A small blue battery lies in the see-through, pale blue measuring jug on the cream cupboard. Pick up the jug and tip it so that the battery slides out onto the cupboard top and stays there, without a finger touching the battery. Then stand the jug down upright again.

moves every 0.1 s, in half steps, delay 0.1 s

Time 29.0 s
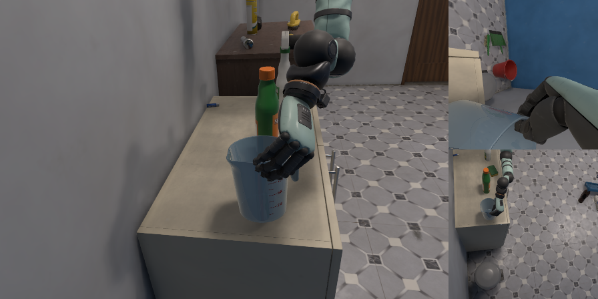C530 R515582372435576497524516404000t515540624i521552625m505550624r489546621l472549610e568559470

R498522518511490507500
R496522513509494505500
R497520504504500501500
hold
R500502498
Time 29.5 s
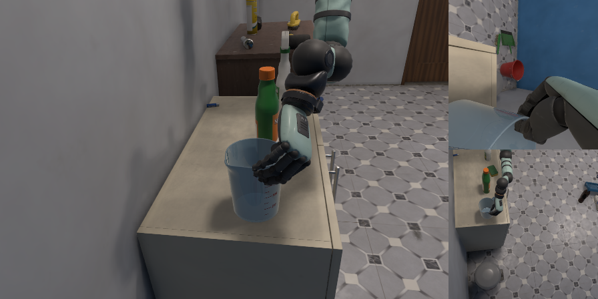C530 R514588376431573498528524407000t515540624i521552625m505550624r489546621l472549610e569560472

hold
R500500500
Rt503521491i499483492m500495498
Rt501507497i500494497m500498499r500499500
R502500498t500499500i500501500m500501500r500501500
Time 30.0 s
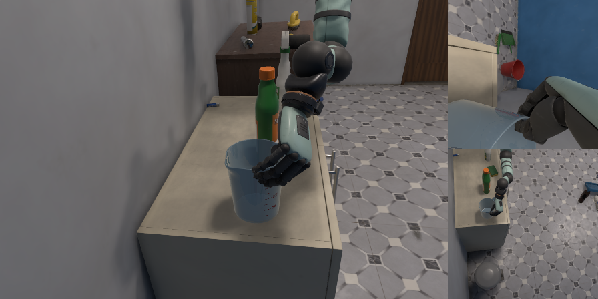C530 R514588376432573499528524407000t515540624i521552625m505550624r489546621l472549610e569560472

R501500496l500501500
Ri500501500m500501500r500502500l500502500
Rt500500499i500501500m500501500r500502500
Rt500498500i500503500m500503500r500504500l499504500
R502490500t500493500i501508500m500509500r499507500l499507500
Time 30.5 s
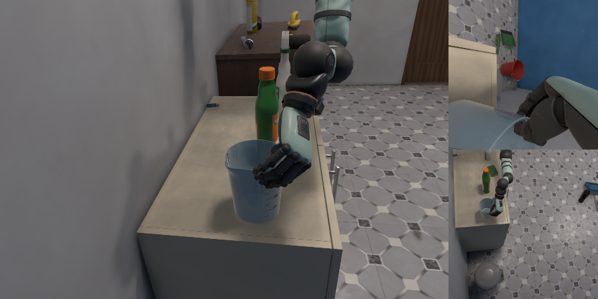C530 R514588375431573499528524407001t515537624i521555625m505552624r489548621l471551610e569560472

R502476500498498500500t500489500i501510500m500512501r499512500l496517501
R506458497498496500500t500488500i501511500m500513501r499514501l496517500
R508446497500494500500i501509500m500511501r499510500l498512500
R515438490500490500500r499510501l499506499
R517438488500488500500r499507500
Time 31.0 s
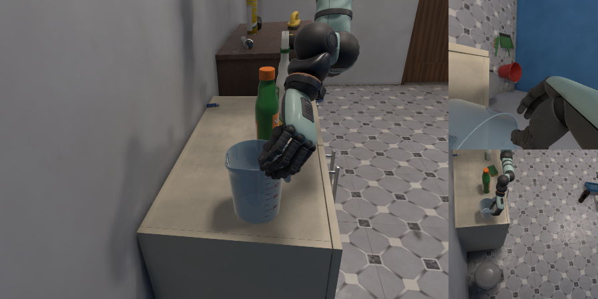C530 R516578374432573495531523408029t515525624i522568625m505568625r488564621l467569610e569559469

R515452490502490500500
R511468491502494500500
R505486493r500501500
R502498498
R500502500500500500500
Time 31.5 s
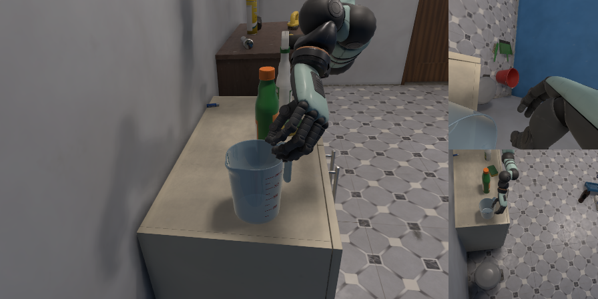C530 R519568372432573491537524410032t515523624i523570625m505570625r487570621l467571609e569555461

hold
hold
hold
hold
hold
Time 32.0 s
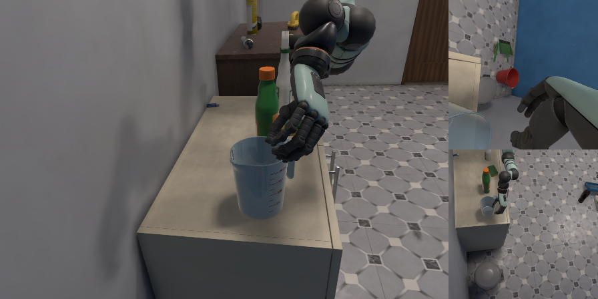C530 R519568372432573491537524410032t515523624i523570625m505570625r487570621l467571609e569555461

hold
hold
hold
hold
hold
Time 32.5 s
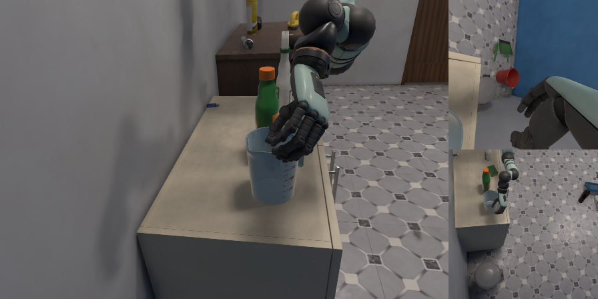C530 R519568372432573491537524410032t515523624i523570625m505570625r487570621l467571609e569555461

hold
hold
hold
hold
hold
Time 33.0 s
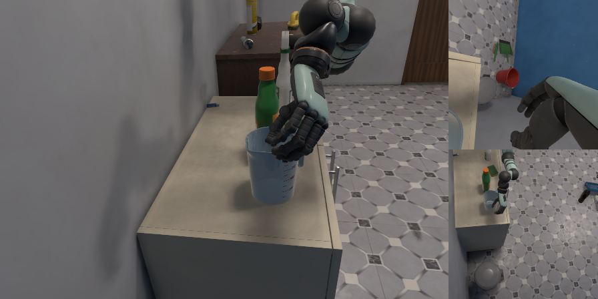C530 R519568372432573491537524410032t515523624i523570625m505570625r487570621l467571609e569555461

done
